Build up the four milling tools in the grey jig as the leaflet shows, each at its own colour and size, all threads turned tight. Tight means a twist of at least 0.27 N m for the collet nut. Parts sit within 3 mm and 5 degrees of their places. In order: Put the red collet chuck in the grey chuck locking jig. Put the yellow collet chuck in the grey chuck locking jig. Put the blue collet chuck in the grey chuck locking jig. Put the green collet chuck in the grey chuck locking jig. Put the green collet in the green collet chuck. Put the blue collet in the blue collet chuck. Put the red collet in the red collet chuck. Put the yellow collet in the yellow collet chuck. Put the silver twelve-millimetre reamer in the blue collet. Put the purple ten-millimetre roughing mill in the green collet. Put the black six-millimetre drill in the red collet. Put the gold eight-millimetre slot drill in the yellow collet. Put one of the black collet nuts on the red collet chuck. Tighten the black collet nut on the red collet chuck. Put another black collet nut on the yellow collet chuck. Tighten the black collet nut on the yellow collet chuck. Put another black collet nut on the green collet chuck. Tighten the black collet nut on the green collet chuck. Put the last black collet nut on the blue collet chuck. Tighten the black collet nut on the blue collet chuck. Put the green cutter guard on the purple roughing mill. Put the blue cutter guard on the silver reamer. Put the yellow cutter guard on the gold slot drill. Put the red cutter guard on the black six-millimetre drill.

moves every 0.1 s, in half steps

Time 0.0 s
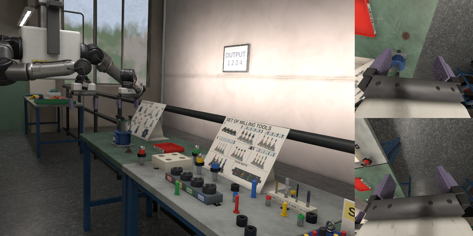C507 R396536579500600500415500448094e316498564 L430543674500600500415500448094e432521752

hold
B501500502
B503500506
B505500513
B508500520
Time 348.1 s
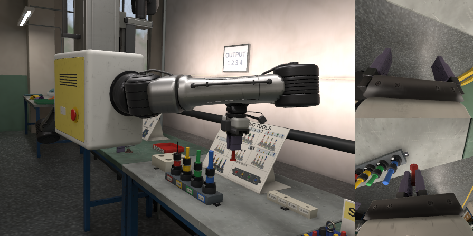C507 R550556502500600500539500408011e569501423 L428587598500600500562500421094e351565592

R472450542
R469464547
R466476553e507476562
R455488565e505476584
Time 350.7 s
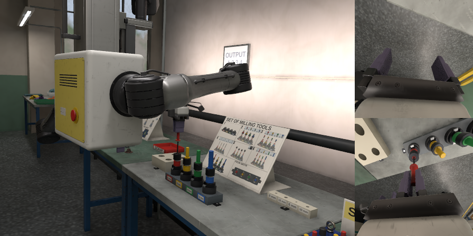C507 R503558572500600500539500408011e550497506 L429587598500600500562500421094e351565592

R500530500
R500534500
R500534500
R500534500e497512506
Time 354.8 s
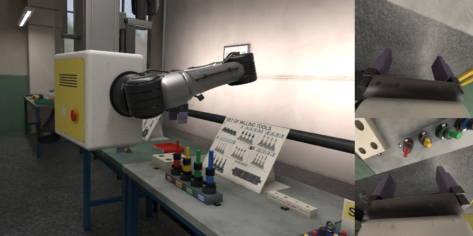C507 R502544564500600500539500408094e552489501 L428586598500600500562500421094e351565592

hold
hold
hold
hold
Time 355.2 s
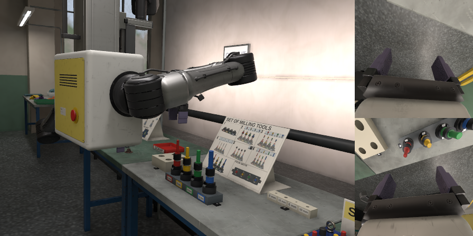C507 R502544564500600500539500408094e552489501 L428586598500600500562500421094e351565592

done
